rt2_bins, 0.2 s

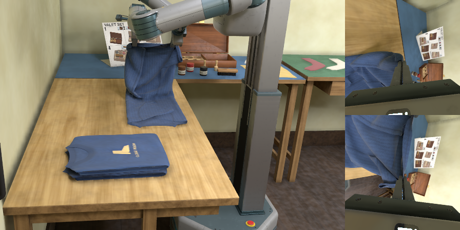R 293 -235 279, -1 -81 -59, 0 -59 81, 3. L 490 -238 281, 0 -72 -69, -1 -69 72, 4. Base. Camera 632 1809 710, -16 -92 -37, -99 15 5

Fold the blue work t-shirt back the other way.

0 128 132 127 128 128 128 255 128 132 128 128 128 128 255 128 124 128
